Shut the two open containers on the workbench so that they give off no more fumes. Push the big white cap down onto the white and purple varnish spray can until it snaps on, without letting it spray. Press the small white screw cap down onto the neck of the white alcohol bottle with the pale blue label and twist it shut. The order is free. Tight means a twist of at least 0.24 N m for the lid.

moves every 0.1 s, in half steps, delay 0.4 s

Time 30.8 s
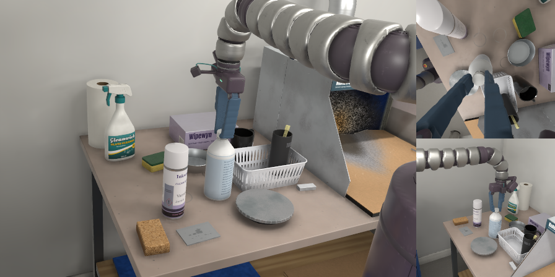C524 R524624541500600499467501594034e542531488

R504500500
R507502500503500501500
R507506500
R506510499503502501500
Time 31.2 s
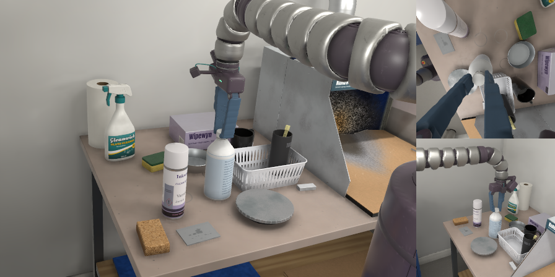C524 R523624541500600499465501594034e542531488

R504512500502506499500
R504512500502510499500
R505512501502514499500
R505512501502518499500
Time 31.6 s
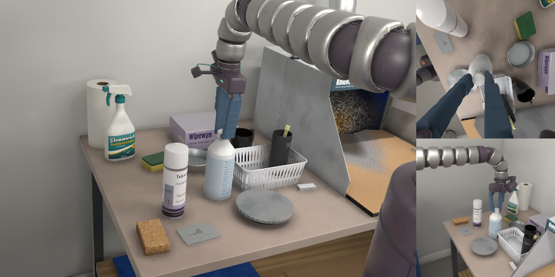C524 R524625541499600500465500594034e543530488

R505512501502520499500
R507512500502520499500
R508512502502520499500
R508512502502520499500
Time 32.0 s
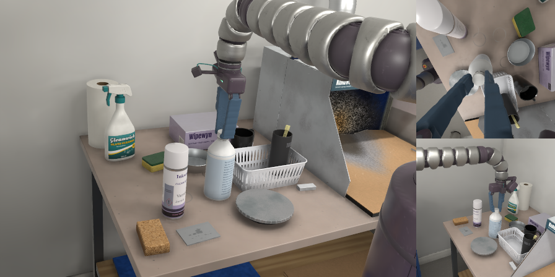C524 R524625541500600499473500596034e542531488

R510512501502520499500
R510512501502520499500
R511512498500520500500
R509512499500518500500
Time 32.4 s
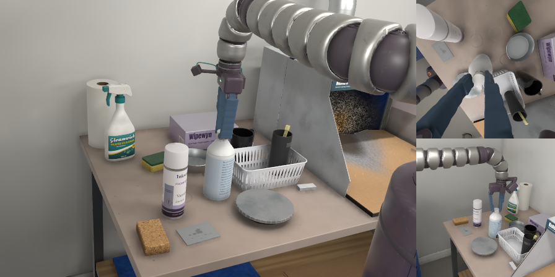C524 R524625541499600500487500599034e543531488

R508512498502512499500
hold
hold
R508514498500508500500
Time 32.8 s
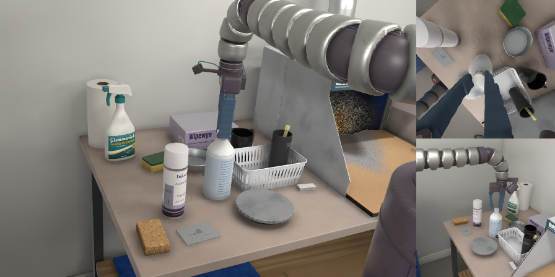C524 R525625541499600500500500600034e543532488

R508514498500514500500
R508514498500516500500
R508514498502516499500
R507514496502516499500
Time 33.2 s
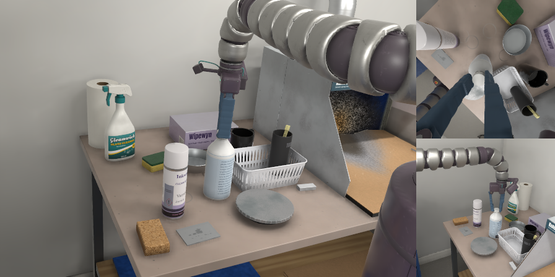C524 R525625541499600500504500600034e543532488

R507514496500516500500
R508514498500516500500
R508514498502514499500
R508514498501510497500
